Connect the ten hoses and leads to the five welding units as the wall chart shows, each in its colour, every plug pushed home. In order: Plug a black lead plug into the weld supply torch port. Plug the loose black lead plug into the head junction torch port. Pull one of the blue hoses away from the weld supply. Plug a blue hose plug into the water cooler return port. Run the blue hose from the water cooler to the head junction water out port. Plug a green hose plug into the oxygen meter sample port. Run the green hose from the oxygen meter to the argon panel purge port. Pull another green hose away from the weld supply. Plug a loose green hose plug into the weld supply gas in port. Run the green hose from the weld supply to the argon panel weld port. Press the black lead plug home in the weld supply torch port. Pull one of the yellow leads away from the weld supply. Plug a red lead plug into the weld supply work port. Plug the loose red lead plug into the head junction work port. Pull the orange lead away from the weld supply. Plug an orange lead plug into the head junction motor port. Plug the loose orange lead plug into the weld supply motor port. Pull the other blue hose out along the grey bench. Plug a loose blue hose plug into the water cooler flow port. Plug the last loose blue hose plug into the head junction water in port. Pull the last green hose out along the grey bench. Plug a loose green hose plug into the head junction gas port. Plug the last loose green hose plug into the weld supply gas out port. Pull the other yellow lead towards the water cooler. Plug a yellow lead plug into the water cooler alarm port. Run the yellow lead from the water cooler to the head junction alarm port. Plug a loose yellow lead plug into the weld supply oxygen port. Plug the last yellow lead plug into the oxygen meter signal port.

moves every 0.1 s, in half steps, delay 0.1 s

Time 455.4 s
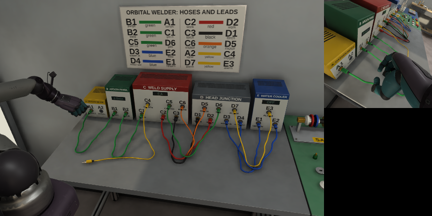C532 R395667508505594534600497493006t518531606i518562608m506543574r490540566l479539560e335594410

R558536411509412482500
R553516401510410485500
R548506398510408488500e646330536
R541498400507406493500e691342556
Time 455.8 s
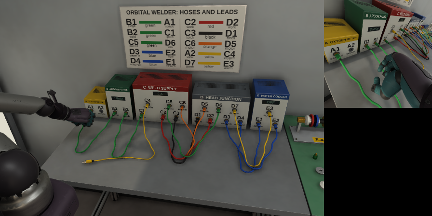C532 R404675496497593538592487538006t518532607i518562608m506543574r490540566l479539560e339580407

R532496404504404501500e706376561
R528494406502404508500e708410558
R526494405497404512500e698442548
R530496400493404514500e680464539
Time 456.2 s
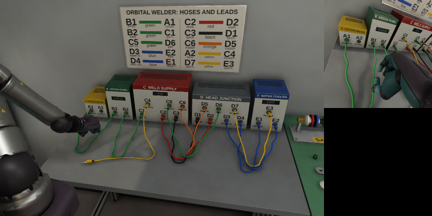C532 R411675481482592534561483578006t518532607i518562608m506543574r490540566l479539560e369558417

R536500394486406515500e657486534
R547514392481410511500e632510539
R554528396477416509500e610534548
R554542418481434507500
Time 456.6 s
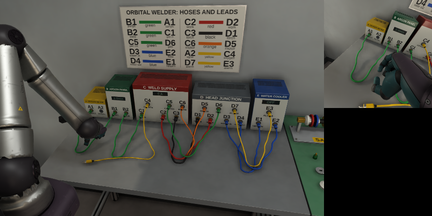C532 R416675465464592514515490598006t518532607i518562608m506543574r490540566l479539560e394554423

R545546443485456505500
R531536468491476503500
R518522483494488501500
hold
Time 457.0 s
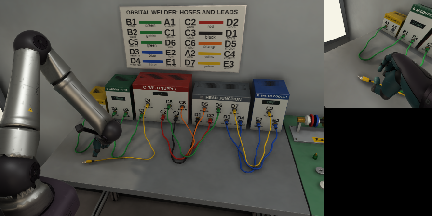C532 R422682454460591495485499599006t518532607i518562608m506543574r490540566l479539560e405562430

hold
hold
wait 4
R502500501
hold
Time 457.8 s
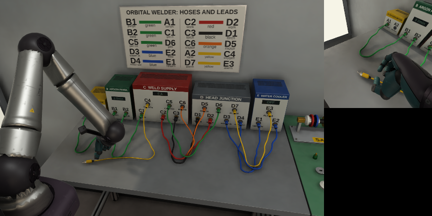C532 R423683453460591493483500599006t518532607i518562608m506543574r490540566l479539560e406563432

hold
hold
hold
R491512496500502500500
R480526494
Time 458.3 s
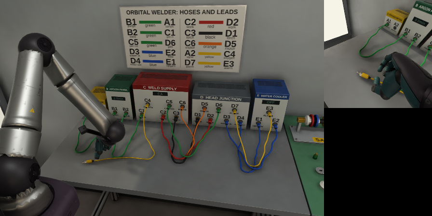C532 R423683454460591493483500599006t518532607i518562608m506543574r490540566l479539560e406563432

R471540493500504500500
R471548493
R480548494
R489544495
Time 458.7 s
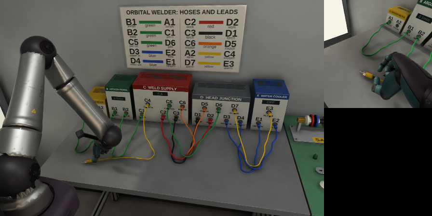C532 R420689453459591494485500599006t518532607i518562608m506543574r490540566l479539560e406567434

R497530498
hold
hold
Rt499504500i500495500
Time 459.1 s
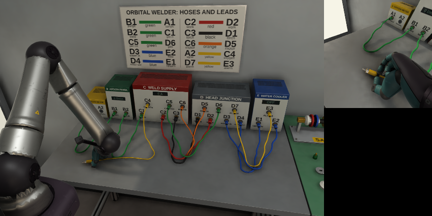C532 R418694453459591494485500599006t518532606i518562608m506543574r490540566l479539560e407571437

hold
Ri500495500
Ri501496500
Rt500502500i501496500
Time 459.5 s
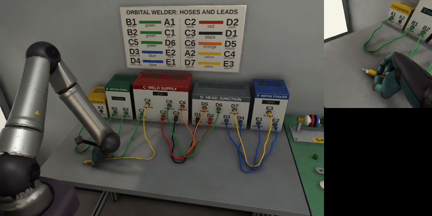C532 R418694453459591494485500599000t518535606i518558607m506543574r490540566l479539560e407571437

Ri500496501
Rt500499500i499500500
Rt500501499i500498499m500500498r500500499l500500499
Rt500504498i501496498m500500497r500500497l501500497
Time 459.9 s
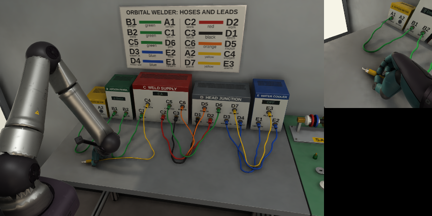C532 R418694453459591494485500599000t518536606i519554608m506543574r490540566l479539560e407571437

R502496497m500500497
R502488497m500500497r500500497l501501497
R501472498m500500497r500500497l501501497
R499458497t500503499i500497499m500500497e484466477
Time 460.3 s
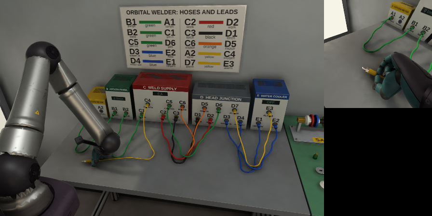C532 R418694453459591494485500599000t518536606i519554607m506544571r490540563l479539556e407571437

R499462497t500502499i500498499m500500497r500501497l500500498
Rl499501499
Rr500501499
Rm500500501r500501501l500500501
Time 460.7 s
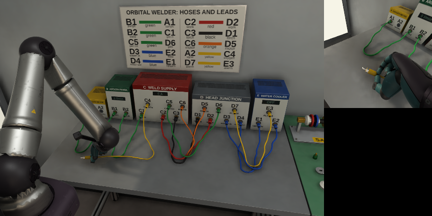C532 R418689453460591494485500599000t518536606i519554608m507544567r490541559l479540554e405566434

hold
hold
R496472499500512500500t500503499
R489444502500526500500i500497499m500500499
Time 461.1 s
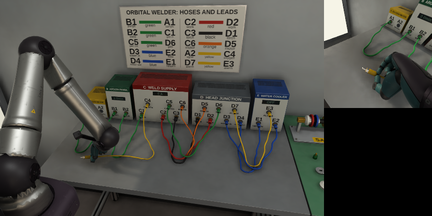C532 R418688453459591494485500599000t518536606i519554608m507544568r490542560l479540555e405566434

R481414518502548501500r500500499l500500499
R476404540502566501500
R476420573502582501500t500504498i501496498m500501499r499500498l500501499e419418401
R479448601502592501500t500505498m500501498l500501499e408452425
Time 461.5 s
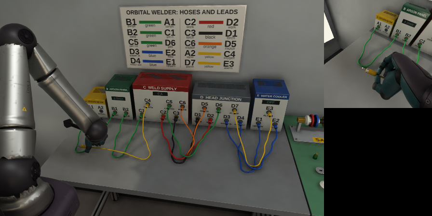C532 R415676458459591505512500599000t518536606i519553608m507544567r490542559l478540554e399554423

R481474619502602501500t500506497i501495497m500501498r500501498l500501498e391488455
R480490628501608503500t501507497i501494497m500500498r500501498e372518473
R478496632501610503500m500500498r500501498e346550487
R477498633501612503500t501507496i501493496
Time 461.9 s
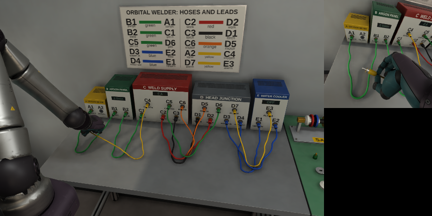C532 R414671478468591526563500578000t517537606i519553608m507545564r490543557l478541552e383549414

R473500636503610502500t501508496l500500499
R471504636504608501500
R468524632504602501500
R471548624503594499500e411692556
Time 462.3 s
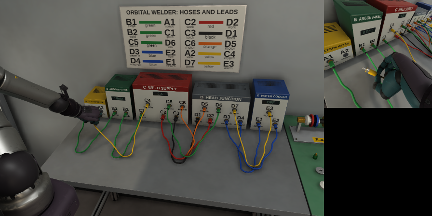C532 R412671500488591541596500528000t517537606i519553608m507545563r490543556l478541551e357564414

R479578606503578499500
R489594586501562498500
R500580569501540498500
R506554557
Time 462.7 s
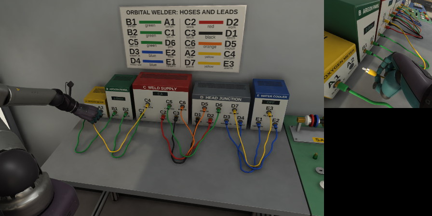C532 R409683518506590543599500486000t517537606i519553608m507545563r490543556l478541551e347593424

R506526538
hold
R503502507t501506498i501495498
Rt501504499i501497499
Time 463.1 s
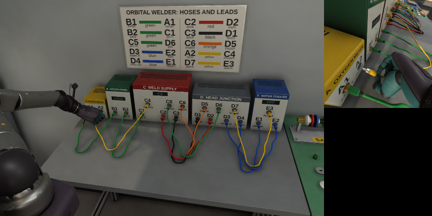C532 R410688524509590543598499480000t517537606i519553608m507545563r490543556l478541551e351603430

Rt501504498m500500501r500500501l501500501
Rm500500502r500499502l501500502
Ri500496498
R504496501
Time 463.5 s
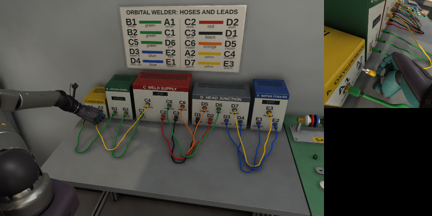C532 R410688524509590543598500480000t517537607i520553608m507545564r490542558l478541552e351604430

R509496501
hold
hold
R503498499
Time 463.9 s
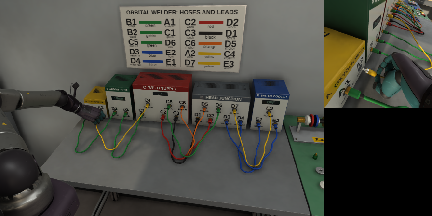C532 R411688525509590543598500480000t517537607i519553608m507545565r490542558l478541553e351603431

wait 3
R503496499
hold
R504494505
R503494507
R501490510
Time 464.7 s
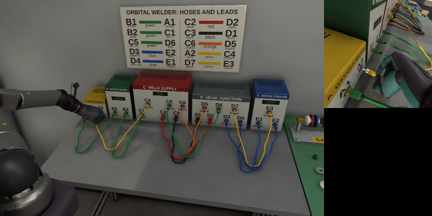C532 R411688525509590543598500480000t517536607i519553608m507545565r490542558l478541553e352603431

R499484509
R499482509
R498482511502500501500m500500501l500499501
Rt501506497i501495497l500499500
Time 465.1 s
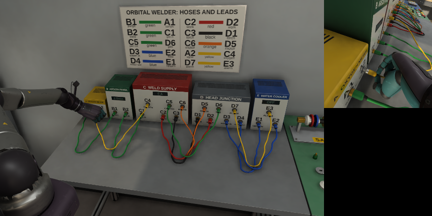C532 R411686526509590542598499480000t517536607i519553609m507545565r490542558l478541553e353603432

Ri501494496m500500499r500501499l500500499
R499494504t501507497i501493496m500500498r500501498
Rt502508496i502492495l500501499
hold
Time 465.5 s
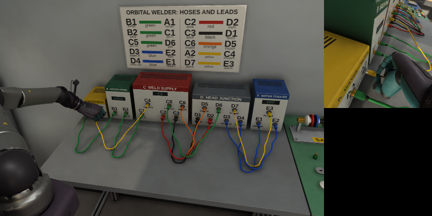C532 R411685527509590543598500480000t517537607i519554609m507545564r490543557l478541552e353603432

Rt502508496m500501499l500501499
Rt501510495i501490494
R498494506t502514492i502486491l501500500
R498494511t502515491i502485490
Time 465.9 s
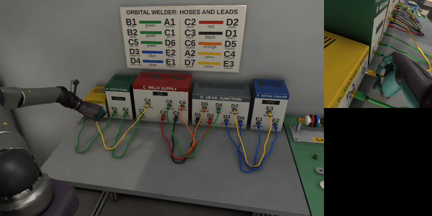C532 R411685527509590543598500479000t517537607i520554609m507545563r490543556l478542551e353603432

R498494511
R498494513
R499494516
R499494516
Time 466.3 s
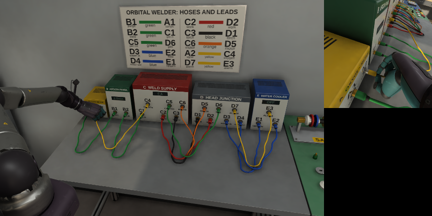C532 R411685528509590542598500479000t516538606i519554609m507546563r490543556l478542551e354603432

R500494519
R502494516
hold
R501494513
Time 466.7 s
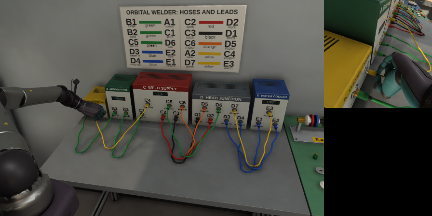C532 R411685529509590542598500479000t516538606i519554609m507546563r490543556l478542551e354604433

R503494507
R502496501
R502496497
R502496494
